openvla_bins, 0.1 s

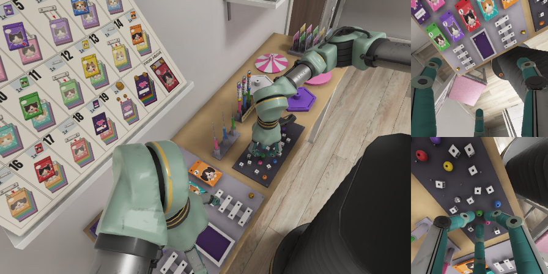R 201 47 766, 14 60 79, -12 80 -59, 21, tips 0 -19 147, 16 9 146, -16 9 146. L -29 188 424, 14 60 78, 59 -69 42, 142, tips 0 82 147, 71 -41 147, -71 -41 147. Camera 699, -14 -60 -79

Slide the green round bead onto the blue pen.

129 131 132 128 128 128 38 128 128 128 128 128 128 128 128 128 128 128 128 128 128 128 255 128 128 128 128 128 128 128 128 128
